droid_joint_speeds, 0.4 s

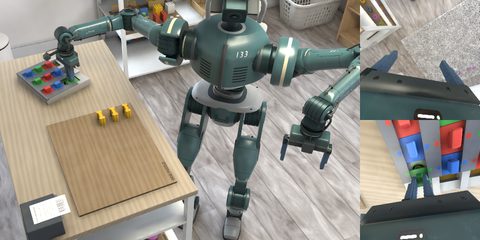R joints 105 134 -101 91 -100 90 -13, 66 -683 903, 0 0 -100, -48 -87 0, 15. L joints -33 129 36 100 121 -81 30, 441 327 1086, 0 0 -100, 0 100 0, 110. Torso joints 392. Base. Camera 1443 208 2092, -71 -20 -67, -29 96 2

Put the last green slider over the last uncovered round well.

[0.01, -0.11, -0.03, -0.09, 0.02, -0.02, 0.02, 0.92, 0.00, 0.00, 0.00, 0.00, 0.00, 0.00, 0.00, 0.00, 0.000, 0.000, 0.000, 0.000]
